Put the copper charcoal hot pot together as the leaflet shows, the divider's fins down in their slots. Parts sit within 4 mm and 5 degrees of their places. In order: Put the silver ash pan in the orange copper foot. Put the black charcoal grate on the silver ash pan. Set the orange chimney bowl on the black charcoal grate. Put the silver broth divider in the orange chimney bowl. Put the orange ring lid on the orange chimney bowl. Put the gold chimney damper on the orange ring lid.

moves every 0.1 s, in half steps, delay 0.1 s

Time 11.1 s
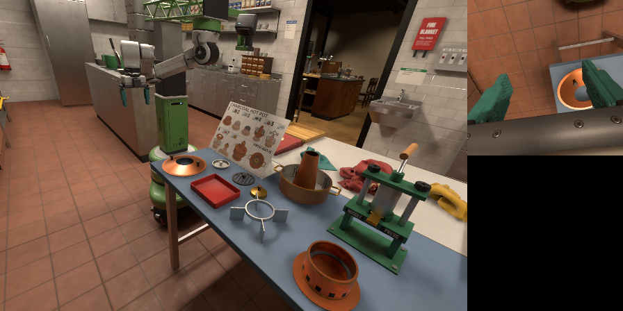C526 R389567503500600500574500567094e381540583

hold
R500500500500510500500
R500500500500526500500
R500500500500548500500
R500498500500568500500
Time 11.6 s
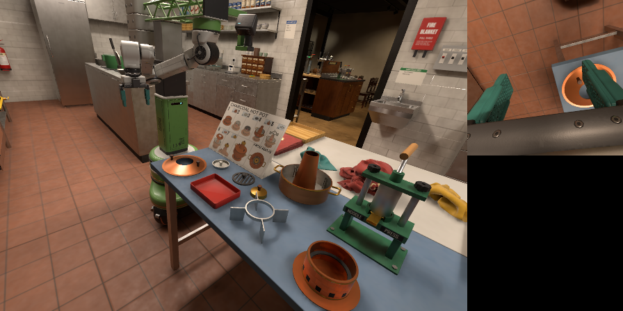C526 R389567503500600500585500552094e382541582

R500498500500582500500
R500500500500586500500
R500500500500586500500e500500500
R500500500500584500500
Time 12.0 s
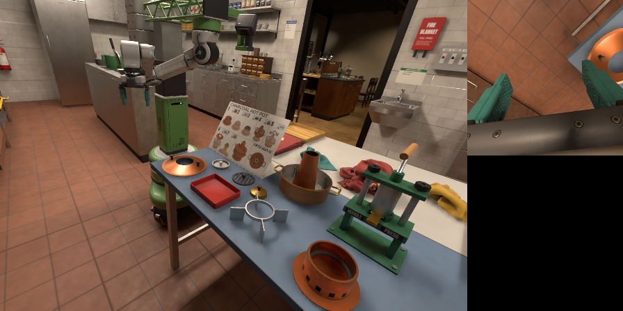C526 R389567503500600500600500495094e382542582

R500500500500574500500e499496502
R500500500500556500500
R499500502500534500500
hold
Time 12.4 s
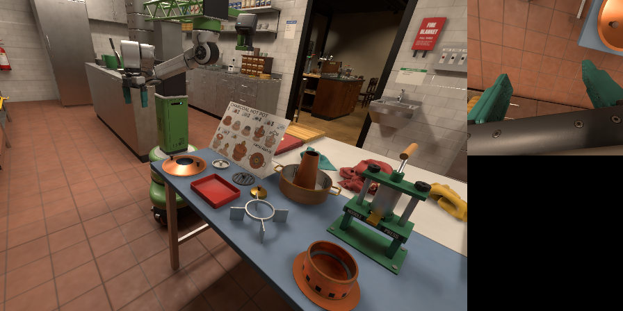C526 R389567503500600500589500454094e382542582

hold
R500498500500500500500
hold
B500498502
B499496503
B499495504
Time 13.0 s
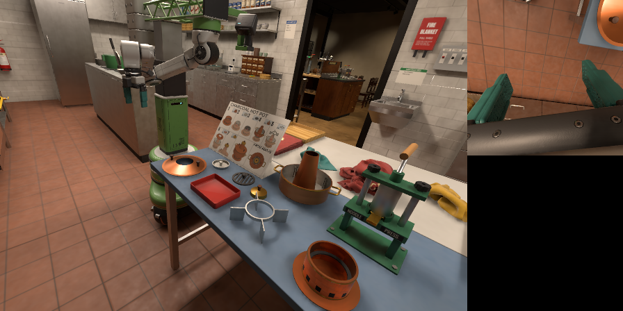C526 R389567503500600500589500454094e381542581

B498493506
B498491508
B498489509
B498488511
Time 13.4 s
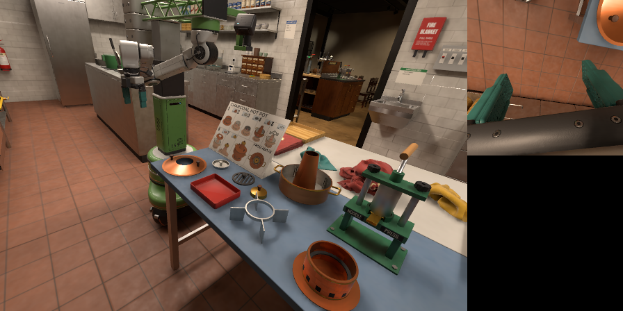C526 R388567501500600500589500455094e379542579

B497486513
B496484514
B496482515
B496481516
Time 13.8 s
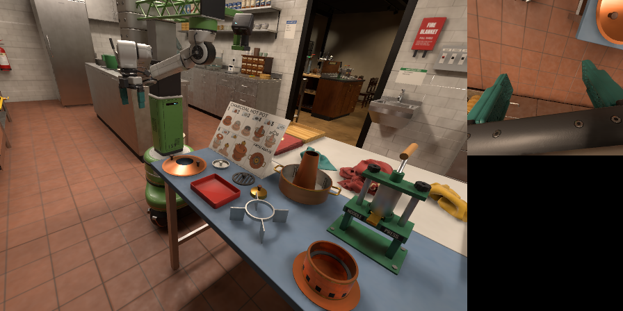C526 R387567497500600500591500459094e375542574

B496479518
B496478520
B496476521
B495474522
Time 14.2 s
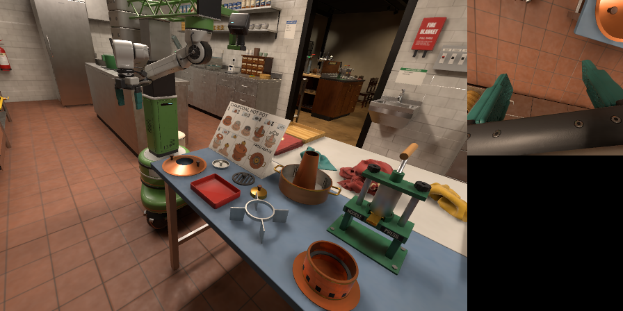C526 R386567490500600500593500464094e369542567

B494473524
B494471525
B494470526
B494468527
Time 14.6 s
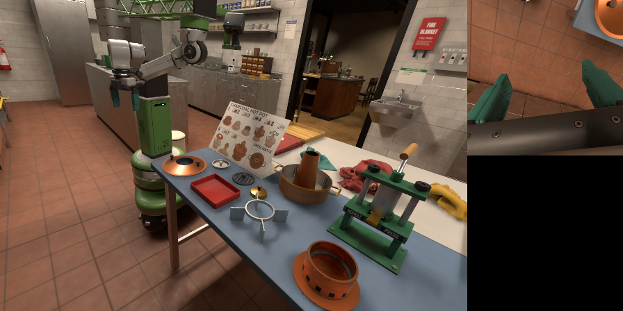C526 R385567483500600500596500471094e362542557

B494467529
B494465530
B493464531
B493463532
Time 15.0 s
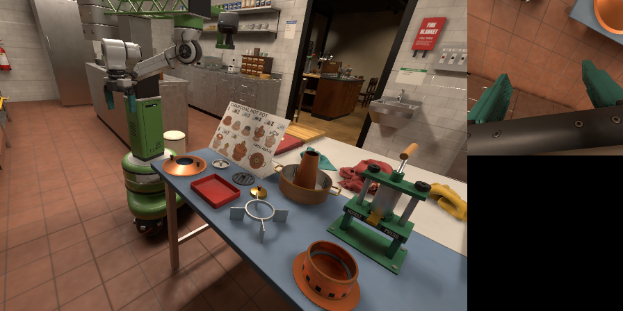C526 R384567473500600500598500480094e355542545

B493462533
B493460535
B493459536
B492458536
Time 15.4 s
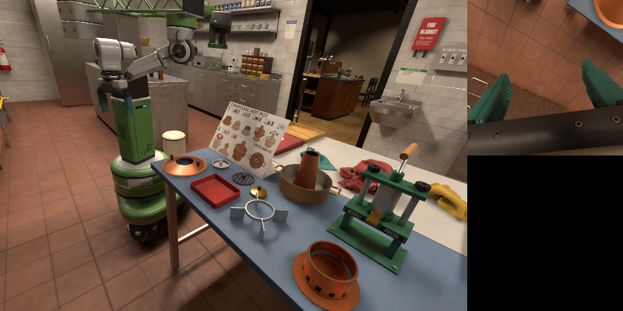C526 R385567462500600500600500490094e349542530

B492457537
R500500500 B492456538
B492455539
B492454540
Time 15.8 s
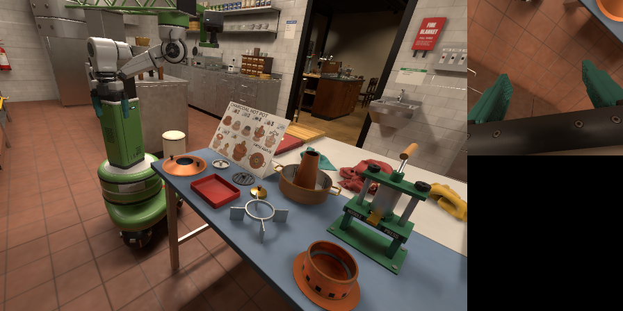C526 R387567449500600500600500502094e343542513

B491453541
B491452542
B491451542
B492450543
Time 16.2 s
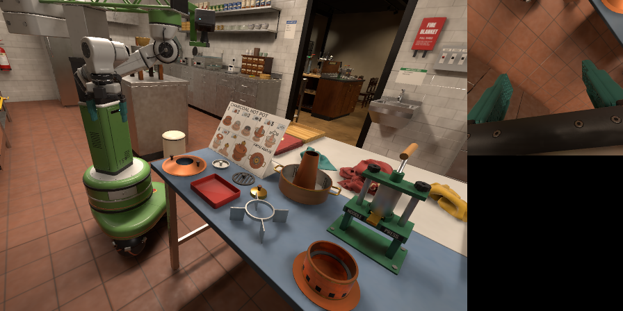C526 R391567438500600500599500513094e340542499

B492450543
B491449544
B490448544
B491448545
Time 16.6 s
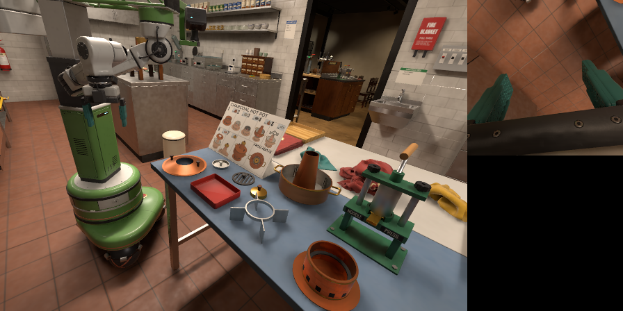C526 R397567423500600500596500527094e338542473

B491448545
B491448546
B491447546
B491446546
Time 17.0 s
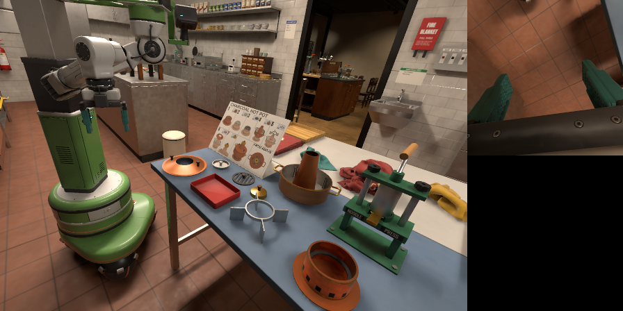C526 R405567410500600500591500541094e339542451

B491446546
B490446547
B490446547
B491446547
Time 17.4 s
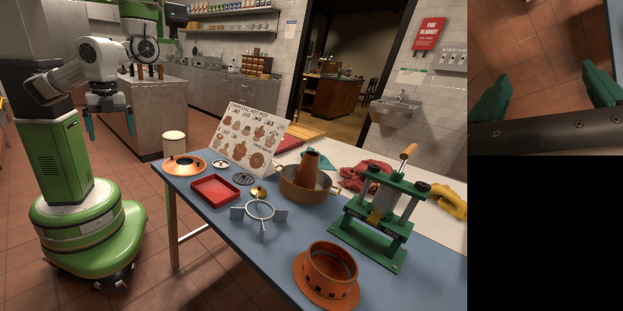C526 R415567399500600500585500553094e344542430

B491446546
B491446546
B491447546
B491447547
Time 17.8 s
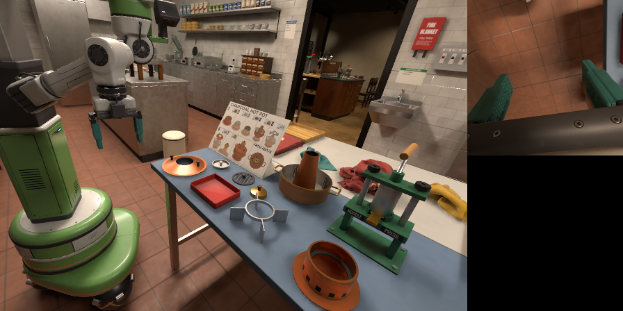C526 R426567388500600500576500565094e352542409

B491447546
B490447546
B490447546
B491448545
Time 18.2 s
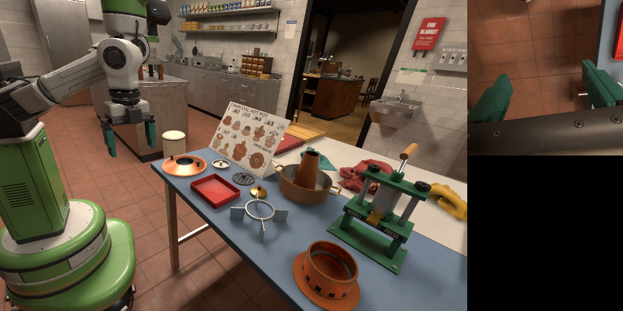C526 R439567380500600500566500575094e362542390

B491448544
B491449544
B491449544
B492450543
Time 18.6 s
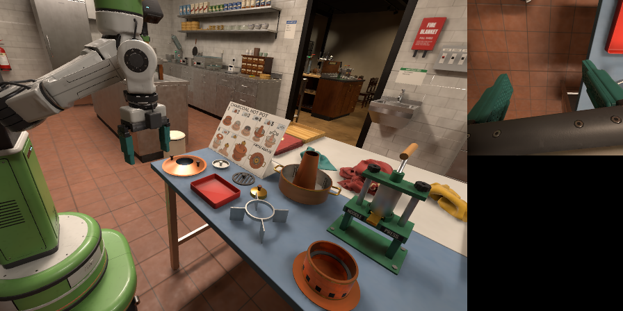C526 R452567373500600500556500583094e375542373

B492451543
B491452542
B491452541
B492453540
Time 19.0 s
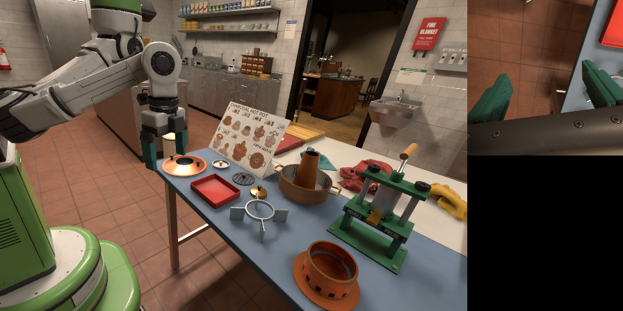C526 R466567369500600500544500590094e389542359

B492454540
B492455539
B492456538
B492458537
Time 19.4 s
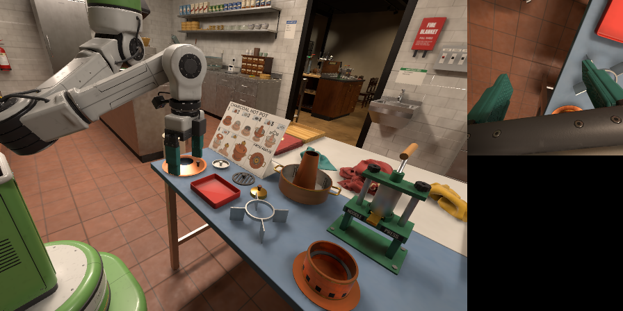C526 R479567367500600500533500594094e404542347

B492459536
B492459535
B493460534
B493462533
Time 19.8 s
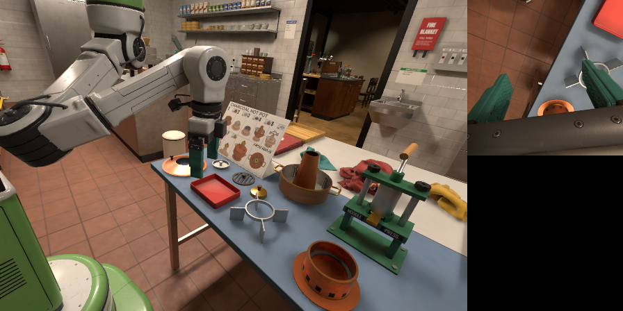C526 R491567366500600500523500597094e418542338

B493464532
B494465531
B494466529
B494467528
